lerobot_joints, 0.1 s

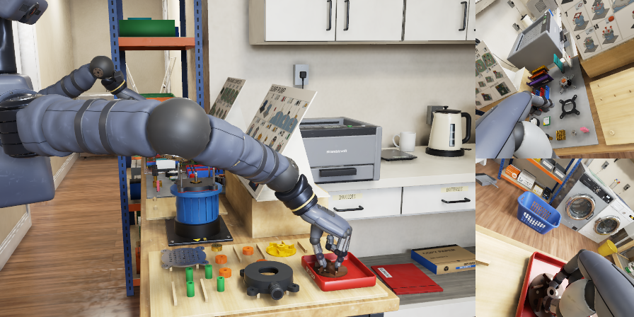R joints 98 63 -121 90 53 -54 84, 593 -465 31, 1 0 -100, 79 -62 1, 6, tips 16 32 125, 15 60 127, 7 45 63, -10 43 56, -22 41 51. L joints 65 71 -40 126 70 -91 47, 471 305 240, 0 0 -100, -100 0 0, 96, tips 15 12 123, 21 -106 124, 4 -106 125, -13 -107 122, -28 -104 102. Torso joints 636. Base. Camera -62 -1149 446, 52 83 -20, 85 -53 -1
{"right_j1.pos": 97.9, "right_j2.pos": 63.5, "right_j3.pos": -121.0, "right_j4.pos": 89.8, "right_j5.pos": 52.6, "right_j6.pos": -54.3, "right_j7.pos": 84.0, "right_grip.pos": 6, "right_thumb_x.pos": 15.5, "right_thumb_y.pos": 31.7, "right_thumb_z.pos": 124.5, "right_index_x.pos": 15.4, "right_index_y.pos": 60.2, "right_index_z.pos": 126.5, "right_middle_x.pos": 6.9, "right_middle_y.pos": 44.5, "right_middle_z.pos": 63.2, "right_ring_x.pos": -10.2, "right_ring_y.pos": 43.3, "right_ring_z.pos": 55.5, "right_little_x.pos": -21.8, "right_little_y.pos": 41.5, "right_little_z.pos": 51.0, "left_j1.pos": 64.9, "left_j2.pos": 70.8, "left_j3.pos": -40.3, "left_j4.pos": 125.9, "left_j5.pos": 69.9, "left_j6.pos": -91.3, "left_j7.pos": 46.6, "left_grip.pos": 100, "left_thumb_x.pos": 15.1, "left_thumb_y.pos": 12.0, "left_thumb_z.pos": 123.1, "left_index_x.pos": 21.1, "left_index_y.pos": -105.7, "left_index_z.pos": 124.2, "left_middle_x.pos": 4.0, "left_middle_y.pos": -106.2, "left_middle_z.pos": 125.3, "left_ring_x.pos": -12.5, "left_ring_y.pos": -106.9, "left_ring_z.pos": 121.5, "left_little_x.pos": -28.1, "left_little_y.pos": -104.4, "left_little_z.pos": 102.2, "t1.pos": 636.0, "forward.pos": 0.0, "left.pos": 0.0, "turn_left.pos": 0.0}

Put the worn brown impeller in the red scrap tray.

{"right_j1.pos": 100.1, "right_j2.pos": 64.6, "right_j3.pos": -119.8, "right_j4.pos": 91.1, "right_j5.pos": 54.4, "right_j6.pos": -56.7, "right_j7.pos": 81.6, "right_grip.pos": 9, "right_thumb_x.pos": 15.5, "right_thumb_y.pos": 28.7, "right_thumb_z.pos": 124.5, "right_index_x.pos": 15.5, "right_index_y.pos": 61.4, "right_index_z.pos": 125.9, "right_middle_x.pos": 6.9, "right_middle_y.pos": 44.6, "right_middle_z.pos": 63.2, "right_ring_x.pos": -10.4, "right_ring_y.pos": 43.6, "right_ring_z.pos": 55.2, "right_little_x.pos": -21.0, "right_little_y.pos": 40.6, "right_little_z.pos": 51.7, "left_j1.pos": 64.8, "left_j2.pos": 70.9, "left_j3.pos": -40.3, "left_j4.pos": 126.0, "left_j5.pos": 70.0, "left_j6.pos": -91.2, "left_j7.pos": 46.6, "left_grip.pos": 100, "left_thumb_x.pos": 15.1, "left_thumb_y.pos": 12.0, "left_thumb_z.pos": 123.1, "left_index_x.pos": 21.1, "left_index_y.pos": -105.7, "left_index_z.pos": 124.2, "left_middle_x.pos": 4.0, "left_middle_y.pos": -106.2, "left_middle_z.pos": 125.3, "left_ring_x.pos": -12.5, "left_ring_y.pos": -106.9, "left_ring_z.pos": 121.5, "left_little_x.pos": -28.1, "left_little_y.pos": -104.4, "left_little_z.pos": 102.2, "t1.pos": 636.0, "forward.pos": 0.0, "left.pos": 0.3, "turn_left.pos": 0.0}
